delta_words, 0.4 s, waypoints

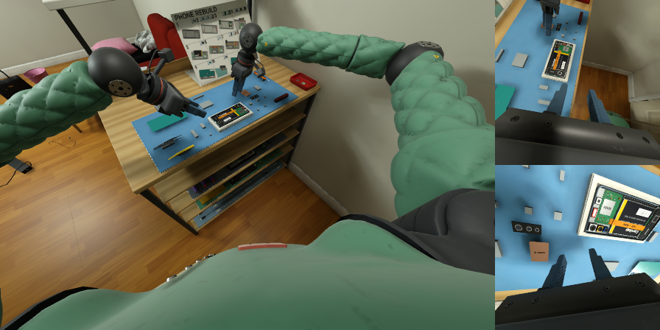R -46 442 697, -29 96 -3, -42 -16 -89, 43. L -152 331 425, 53 74 42, 62 0 -78, 38. Base. Camera 506, 0 83 55, 100 0 0

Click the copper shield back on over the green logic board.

R right 33 down 1 away 60 tipnear 2 cw 24 tipright 16 L right 0
